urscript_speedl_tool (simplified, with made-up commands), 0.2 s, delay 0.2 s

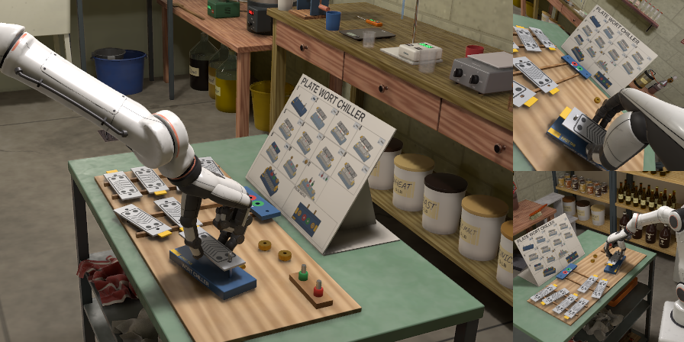R -68 727 1304, -2 100 0, 78 1 62, 45, tips 21 34 176, 33 100 178, 9 100 178, -14 61 79, -31 59 72. Base. Camera 806, 1 40 92, 100 -3 0

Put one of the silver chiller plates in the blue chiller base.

speedl(in_tool([0.004, 0.002, 0.024, 0.00, 0.00, 0.00]), a=5)
rq_move(198)
set_thumb([0.000, 0.000, 0.000])
set_index([0.000, 0.000, 0.000])
set_middle([0.000, 0.000, 0.000])
set_ring([0.000, 0.000, 0.000])
set_little([0.000, 0.000, 0.000])
set_base([0.000, 0.000, 0.00])
